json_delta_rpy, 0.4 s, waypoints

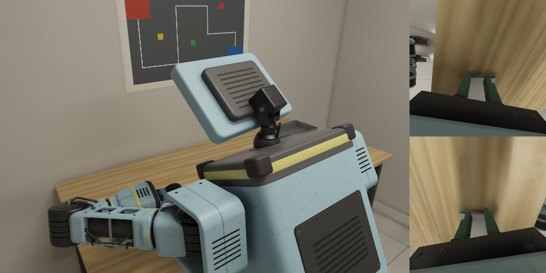R 414 -155 52, 34 5 -94, -92 -18 -34, 27. L 385 177 52, 33 3 -95, 94 5 33, 28. Base. Camera -377 532 779, 76 -52 -39, -57 -82 -2

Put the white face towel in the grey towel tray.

{"right": {"position": {"x": 8.2, "y": -1.9, "z": 14.2}, "rotation": {"roll": -2.7, "pitch": 8.1, "yaw": 11.5}, "grip": 0.30}, "left": {"position": {"x": 4.6, "y": 6.1, "z": 13.5}, "rotation": {"roll": 0.1, "pitch": 8.3, "yaw": -11.8}, "grip": 0.30}, "base": {"forward": 0.1, "left": 0.0, "turn_left": 0.0}}
